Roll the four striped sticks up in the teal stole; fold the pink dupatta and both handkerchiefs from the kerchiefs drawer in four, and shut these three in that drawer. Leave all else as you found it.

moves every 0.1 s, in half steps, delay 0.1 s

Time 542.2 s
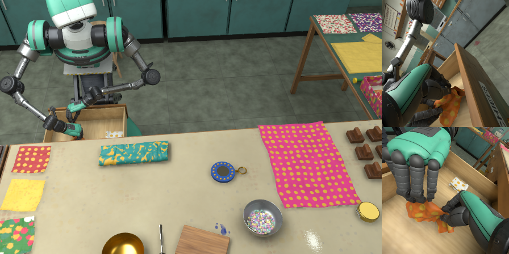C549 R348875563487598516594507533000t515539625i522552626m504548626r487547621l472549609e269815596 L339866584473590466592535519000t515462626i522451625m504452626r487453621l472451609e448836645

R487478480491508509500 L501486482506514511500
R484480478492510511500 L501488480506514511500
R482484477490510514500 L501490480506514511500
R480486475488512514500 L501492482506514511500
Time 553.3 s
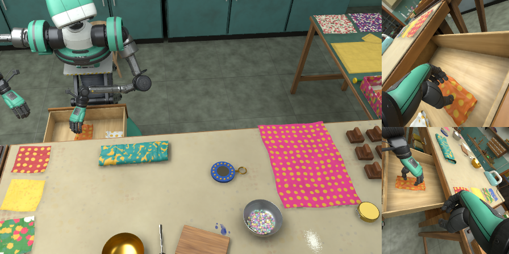C549 R290827562500600500580500440023t515528624i521565625m504566625r488566622l472568609e225771645 L349872576501600499537500593042t515482624i521425626m504425625r487424622l472423609e435838633

R447490510500524500500 L507510491500470502500
R459496509500520500500 L505510491500472500500
R473496506500514500500 L504510489500472500500
R486500504 L503510491500476502500
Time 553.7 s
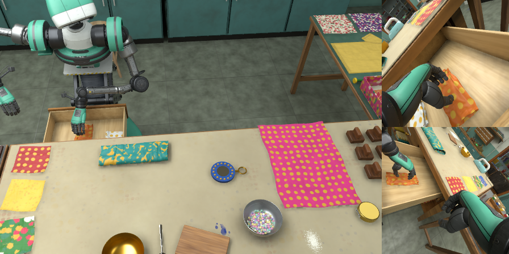C549 R279825564500600499568499427023t515528624i521565625m504566625r488566622l472568609e225764655 L350874574500600500515500599042t515482624i521425626m504425625r487424622l472423609e431840635

R496500501 L503508493500480502500
L501504496500486500500
L502504498500492500500
L500502500500496500500
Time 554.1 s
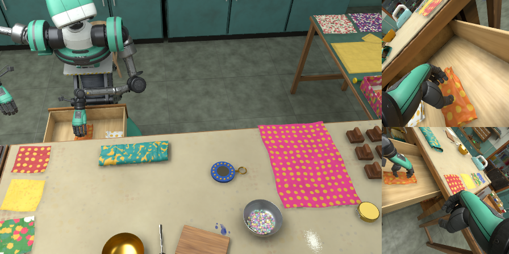C549 R277825565500600499566499425023t515528624i521565625m504566625r488566622l472568609e226763657 L351876573499600500500500600042t515482624i521425626m504425625r487424622l472423609e427842636

L500500500
hold
hold
L502502500500500498500
L504506499
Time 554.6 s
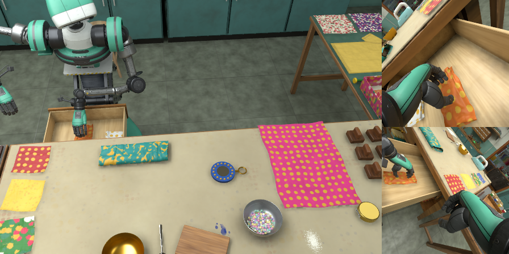C549 R277825565500600499566500425023t515528624i521565625m504566625r488566622l472568609e226763657 L351877572499600500498500600042t515482624i521425626m504425625r487424622l472423609e426842636

L504512497499500496500
L504516497499500496500
L504518499499500496500
L504520499
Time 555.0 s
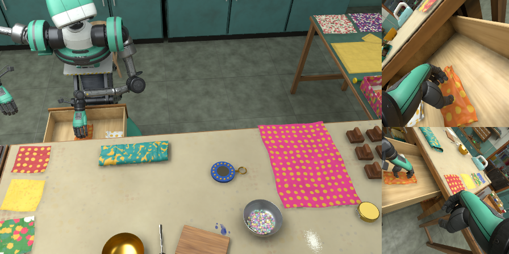C549 R277825565500600499566500425023t515528624i521565625m504566625r488566622l472568609e226763657 L351879572502600500498500600042t515482624i521425626m504425625r487424622l472423609e426842636

L502520500
L500518500
L500514500
L500508500
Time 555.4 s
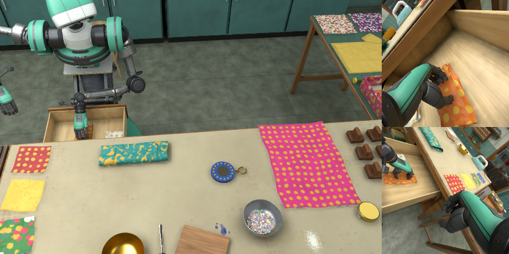C549 R277825565500600499566500425023t515528624i521565625m504566625r488566622l472568609e226763657 L352883572503600500498500600042t515482624i521425626m504425625r487424622l472423609e426843637

L500504500
hold
hold
Lt500495500i500505500m500505500r500505500l500505500
hold
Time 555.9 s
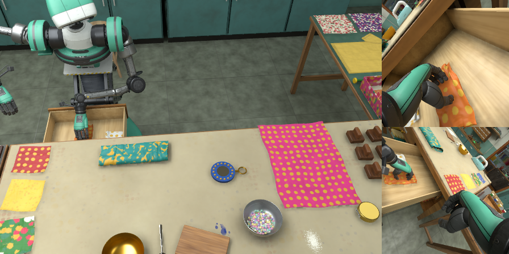C549 R277825565500600499566499425023t515528624i521565625m504566625r488566622l472568609e226763657 L352884572503600499498501600041t515481624i521425625m504425625r487424622l472423609e426843637

Lt500495500i500506500m500505500r500506500l500505500
Lt500496500i500506500m500505500r500506500l500505500
Lt500496500i500506500m500505500r500506500l500505500
Lt500496500i500506500m500505500r500506500l500505500
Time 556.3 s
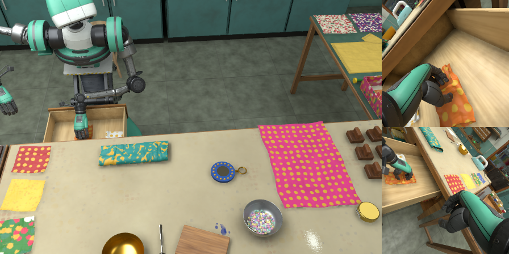C549 R277825565500600499566499425023t515528624i521565625m504566625r488566622l472568609e226763657 L352884572503600499498501600029t515475624i521431626m504432625r487432622l472430609e426843637

Lt500496500i500506500m500505500r500506500l500505500
Lt500496500i500506500m500505500r500506500l500505500
Lt500496500i500506500m500505500r500506500l500505500
Lt500496500i500506500m500505500r500506500l500505500
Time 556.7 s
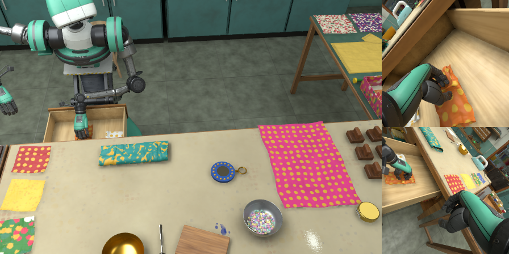C549 R277825565500600499566499425023t515528624i521565625m504566625r488566622l472568609e226763657 L352884572503600499498501600017t515471624i521438626m504439625r487440622l472436609e426843637

Lt500495500i501507500m500505500r500506500l500505500
Lt500495500i501507500m500505500r500506500l500506500
Lt500495500i500507499m500505500r500506499l500506500
Lt500495500i500507499m500505500r500506499l501506500
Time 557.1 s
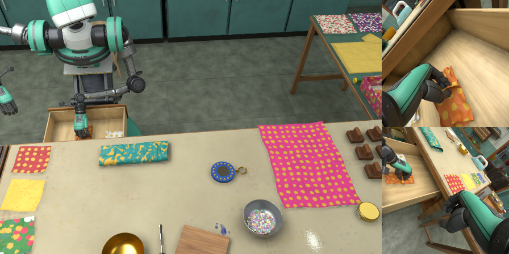C549 R277825565500600499566499425023t515528624i521565625m504566625r488566622l472568609e226763657 L352884572502600499498501600005t515465624i521446626m504445626r487448622l472443609e426843637

Lt499495500i500506499m500506500l501506500
Lt500494500m500506500l501505500
L500504502t500495499i499502499m500503499
Lt500491497i499506498m500503498
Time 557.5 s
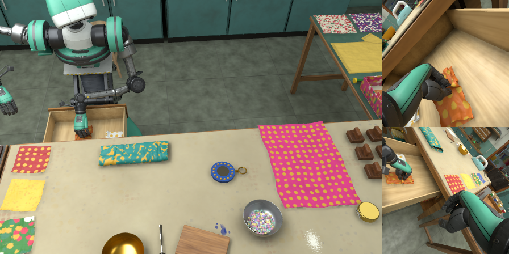C549 R277825565500600499566499425023t515528624i521565625m504566625r488566622l472568609e226763657 L352884572503600499498501600000t515464626i522449626m504450626r487453621l473450610e426843637

Lt501486496i499509497m501504498
Lt501485495i499510496m501505498
hold
hold
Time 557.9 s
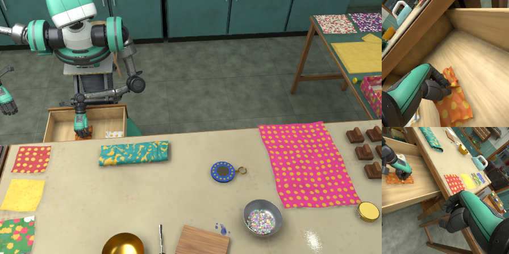C549 R277825565500600499566499425023t515528624i521565625m504566625r488566622l472568609e226763657 L352884572503600499498501600000t515463625i522449626m504450626r487453621l473451609e426843637

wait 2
L500502502502500500500
L500498502
L500492500504500499500e502496489
L500486500
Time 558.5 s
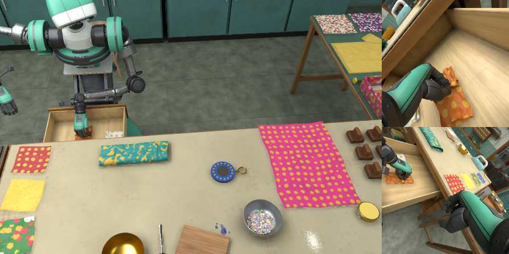C549 R277825565500600500566500425023t515528624i521565625m504566625r488566622l472568609e226763657 L352884572503600500498500600000t515463625i522449626m504449626r487453621l473451609e426843637

L500482500504500499500
L498480502
L498480502504500501500
L498482500504500501500
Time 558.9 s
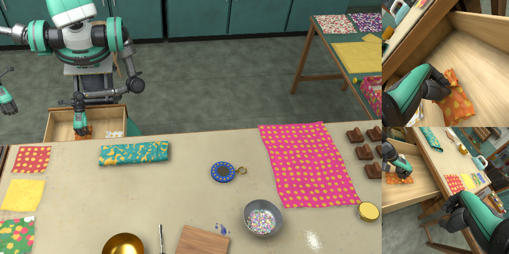C549 R277825565500600499566499425023t515528624i521565625m504566625r488566622l472568609e226763657 L352880572503600503498497600000t515463625i522449626m504449626r487453621l473451609e426842635

L498488500
L498492500502500500500
L500494500
hold
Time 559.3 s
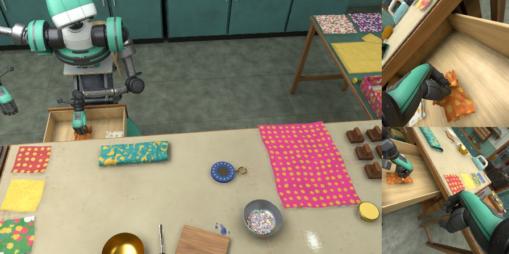C549 R277825565500600499566500425023t515528624i521565625m504566625r488566622l472568609e226763657 L351878572503600505498495600000t515463625i522449626m504449626r487453621l473451609e425842634

hold
hold
L496492503504500499500
L493482505510500500500
L487470506516498501500
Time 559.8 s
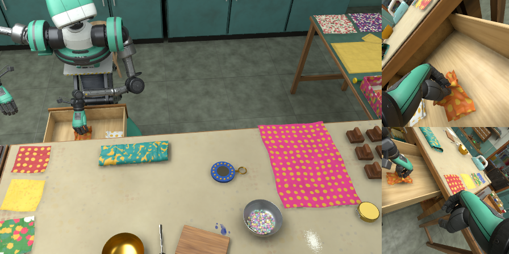C549 R277825565500600499566500425023t515528624i521565625m504566625r488566622l472568609e226763657 L351877573503600506498494600000t515463625i522449626m504449626r487453621l473451609e424842634

L481462507522496500500
L473462508526496500500
L467466509529496502500e457482460
L461470510529496502500e462474453
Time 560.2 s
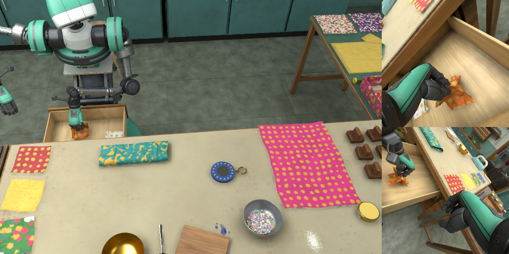C549 R277825565500600499566500425023t515528624i521565625m504566625r488566622l472568609e226763657 L347870575502598522495478598000t515463625i522449626m504449626r487453621l473451609e417841629

L459472509529496504500e462470453
L455480507529496504500e459472460
L451484508527496504500e458472464
L449492508525496504500e460472468
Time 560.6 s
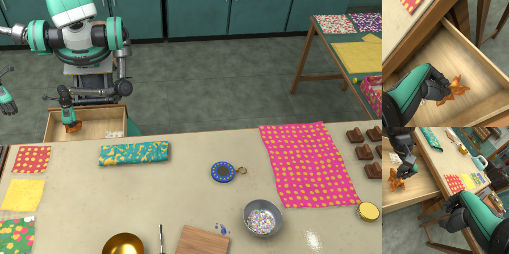C549 R277825565500600499566500425023t515528624i521565625m504566625r488566622l472568609e226763657 L338864578499591542493458590000t515463625i522449626m504449626r487453621l473451609e408835620

L447498508523496504500e461474474
L449500508521496505500e464474477
L453500508519496505500e468474479
L464500504515496504500e477478483
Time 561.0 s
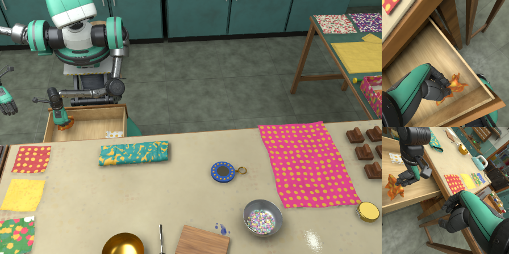C549 R277825565500600500566500425023t515528624i521565625m504566625r488566622l472568609e226763657 L326863580495582558492442581000t515463625i522449626m504449626r487453621l473451609e399829614

L476500502509498503500e484486490
L488500502e493494497
hold
hold
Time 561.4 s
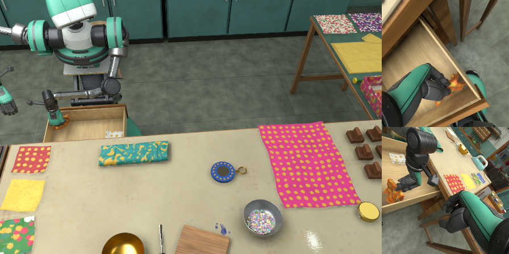C549 R277825565500600499566500425023t515528624i521565625m504566625r488566622l472568609e226763657 L321863581493577564492436576000t515463625i522449626m504449626r487453621l473451609e395826611

hold
hold
L502506498
L505512493e509494493
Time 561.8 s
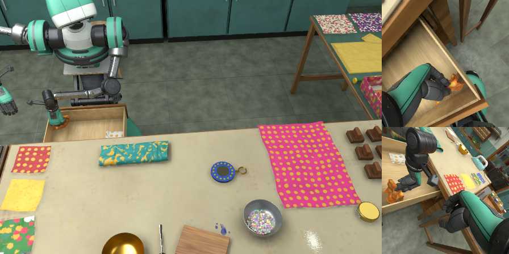C549 R277825565500600500566500425023t515528624i521565625m504566625r488566622l472568609e226763657 L321863581493577563492436577000t515463625i522449626m504449626r487453621l473451609e395826611

L506520489e514488486
L508528485e516484485
L507530481e512484486
L507530479e508482485
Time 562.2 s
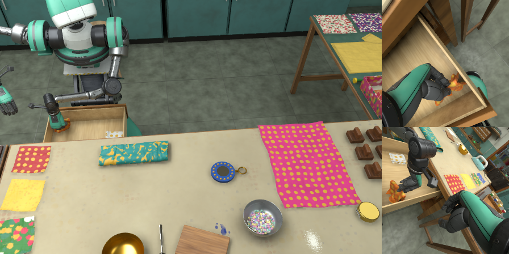C549 R277825565500600499566499425023t515528624i521565625m504566625r488566622l472568609e226763657 L322868579493577564492436576000t515463625i522449626m504449626r487453621l473451609e398824609

L504528477e506480485
L504526473496500501500e502478486
L504524471494500499500e502478486
L505522469492498499500e500478486
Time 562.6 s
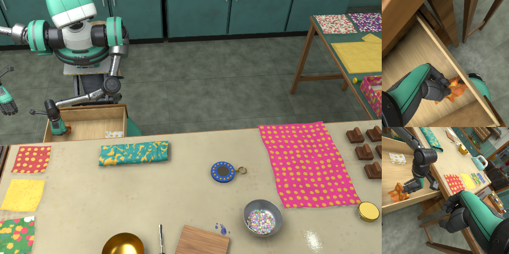C549 R277825565500600499566499425023t515528624i521565625m504566625r488566622l472568609e226763657 L323874573493578562492437577000t515463625i522449626m504449626r487453621l473451609e399819606

L503520469490498500500e500478486
L503516469488500500500e500476486
L504514473486500498500e502480488
L504510475484500499500e503488491
